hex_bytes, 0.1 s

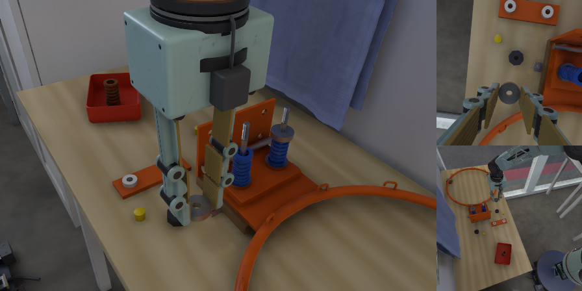R -9 348 331, 1 100 0, 80 0 59, 39. Camera 465, 3 62 78, 100 -5 0

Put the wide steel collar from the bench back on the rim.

83D899711800800800CF7
